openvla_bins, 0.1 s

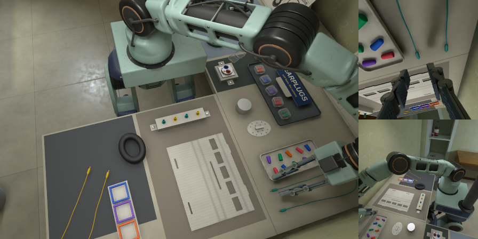R 301 184 709, -62 50 61, 26 86 -44, 36. Base. Camera 1561, 3 -47 -88

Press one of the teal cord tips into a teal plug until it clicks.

128 129 129 127 128 128 33 128 128 128
